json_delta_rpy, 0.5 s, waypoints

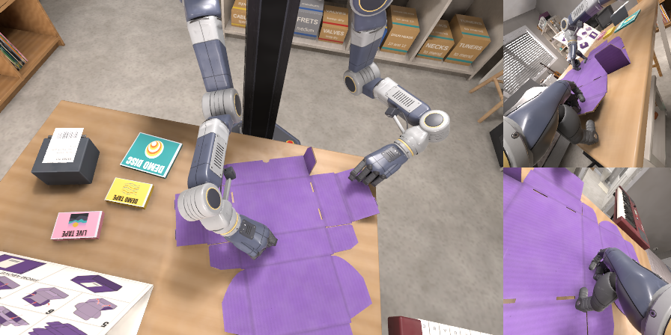R 591 -75 758, 1 0 -100, 30 95 0, 25, tips 17 18 106, 17 74 107, 6 43 74, -10 40 66, -21 40 59. L 416 239 777, 16 -30 -94, -44 83 -34, 26, tips 17 -18 107, 16 -76 108, 6 -44 74, -10 -40 66, -21 -39 60. Base. Camera 786 -120 1475, -50 6 -86, 3 100 5

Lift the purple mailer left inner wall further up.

{"right": {"position": {"x": -1.3, "y": 0.4, "z": -16.0}, "rotation": {"roll": 0.0, "pitch": 0.7, "yaw": 0.3}, "grip": 0.30, "thumb": {"thumb_x": -5.0, "thumb_y": -1.2, "thumb_z": 1.1}, "index": {"index_x": -2.0, "index_y": 5.2, "index_z": 4.2}, "middle": {"middle_x": 0.0, "middle_y": 0.1, "middle_z": -0.4}, "ring": {"ring_x": -0.1, "ring_y": 0.2, "ring_z": -0.3}, "little": {"little_x": 0.2, "little_y": 0.0, "little_z": 0.4}}, "left": {"position": {"x": 10.3, "y": -30.7, "z": 4.5}, "rotation": {"roll": 2.2, "pitch": 1.3, "yaw": 0.1}, "thumb": {"thumb_x": -0.1, "thumb_y": 0.1, "thumb_z": 0.0}, "index": {"index_x": 0.0, "index_y": -0.1, "index_z": 0.0}, "middle": {"middle_x": 0.0, "middle_y": 0.0, "middle_z": 0.3}, "ring": {"ring_x": -0.1, "ring_y": 0.0, "ring_z": 0.2}, "little": {"little_x": 0.7, "little_y": -0.1, "little_z": -0.1}}}
